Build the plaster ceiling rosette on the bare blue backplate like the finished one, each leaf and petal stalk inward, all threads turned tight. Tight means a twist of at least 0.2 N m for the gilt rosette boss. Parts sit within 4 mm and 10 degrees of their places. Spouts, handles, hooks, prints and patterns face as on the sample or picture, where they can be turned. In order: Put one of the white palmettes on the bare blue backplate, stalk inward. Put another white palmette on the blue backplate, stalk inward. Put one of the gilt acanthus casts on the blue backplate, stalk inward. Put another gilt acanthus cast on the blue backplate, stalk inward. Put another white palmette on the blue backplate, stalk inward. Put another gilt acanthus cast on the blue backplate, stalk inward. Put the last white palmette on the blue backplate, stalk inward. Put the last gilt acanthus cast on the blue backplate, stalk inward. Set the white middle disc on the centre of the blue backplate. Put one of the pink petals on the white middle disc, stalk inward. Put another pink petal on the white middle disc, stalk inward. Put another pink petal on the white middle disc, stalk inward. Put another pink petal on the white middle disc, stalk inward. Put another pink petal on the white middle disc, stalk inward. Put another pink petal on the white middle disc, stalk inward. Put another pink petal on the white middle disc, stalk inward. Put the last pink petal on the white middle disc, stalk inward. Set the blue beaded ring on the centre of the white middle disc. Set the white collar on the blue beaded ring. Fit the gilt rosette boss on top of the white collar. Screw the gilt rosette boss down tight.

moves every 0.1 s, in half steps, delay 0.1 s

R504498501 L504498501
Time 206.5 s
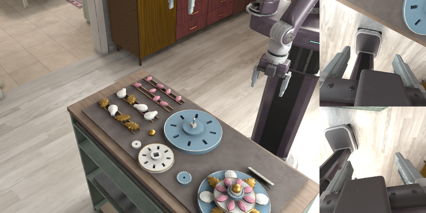C541 R521660602499600500416499555094e570554590 L596682482500600500416500555094e635571501

B503497498
L502498500 B510491492
B519482483
B528472475
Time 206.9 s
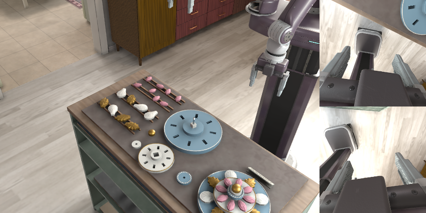C541 R519659604499600500417499556094e568554590 L593682483500600500417500556094e632571501

B536464469
B542459465
B545456462
B545455461
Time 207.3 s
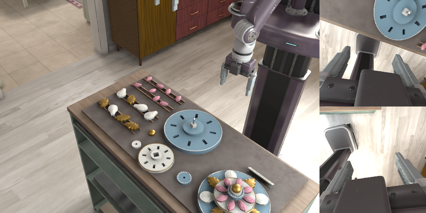C541 R500660612499600500423499564094e551554594 L562682485500600500423500564094e607571499

B543456462
B539460465
B534467470
B526474477
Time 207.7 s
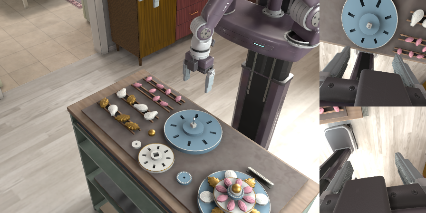C541 R481660624500600500430499572094e529554600 L529682491501600500430500572094e574571500

B518483485
B508492493
hold
hold
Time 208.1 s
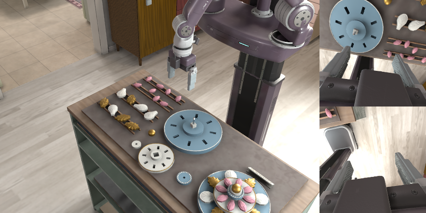C541 R475660629500600500433500574094e520554604 L517682494501600500433500574094e560571502

hold
hold
hold
R498504500 L498504500
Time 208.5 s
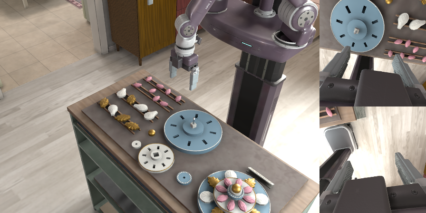C541 R476659629499600500433499574094e520554604 L518682494500600500433500574094e560571502

R504512499e502514500 L504514499e500514500
R508526500e502532500 L508528500e502532500
R506542499e500546502 L506542499e500544500
R504552501e493550503 L502552498e496550499
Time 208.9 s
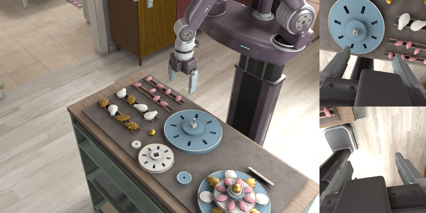C541 R476664629499600500433499574094e520557604 L518687494500600500433500574094e560574502

R500550500e495548503 L502552500e496550499
R500546500e498546502 L502546500e498546502
R502540498e500542500 L502540500e502542500
R504528499e505538497 L504528499e506536501
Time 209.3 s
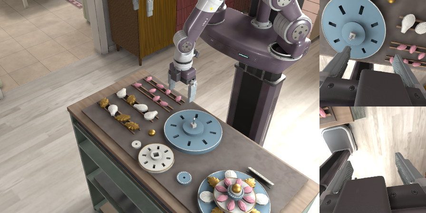C541 R475675629499600500433499574094e519568605 L518698494500600500433500574094e559585502

R506512499e507524497 L504512499e506520501
hold
L502498500
hold
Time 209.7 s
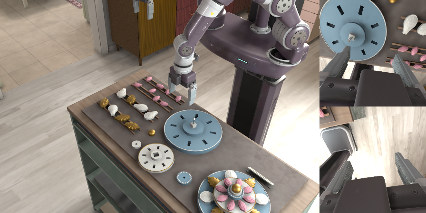C541 R476678629499600500433499574094e520573604 L518700494500600500433500574094e560589502

hold
R499506486500498500500 L516500493500504500500
R494514468500494500460 L534498482500506500500
R488524445500490500460 L556498470500512500500
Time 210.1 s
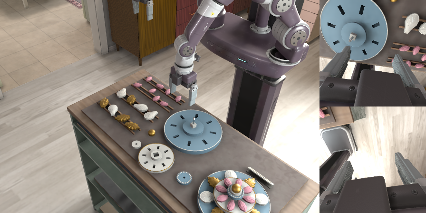C541 R475679627499600500432499574094e519573604 L520701493500600500434500575094e561589502

R483532426500488500468 L576500461500516500500
R480540413500486500500 L586500453500518500500
R478544408500484502500 L593498450500520500500
R476544408500484502500 L595498451500520500500
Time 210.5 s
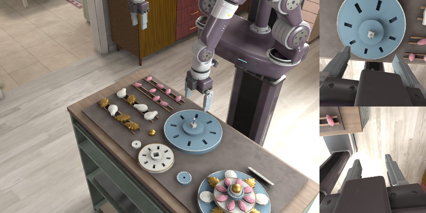C541 R471687611500600501426500567053e514575598 L535701484500600500443499582094e567585497

R477544406498484502500 L597498451498520498500
R475542406498484502500 L595498451498522498500
R475542408498484502500 L595498451498522498500
R477544406500484500500 L597500449500520498500
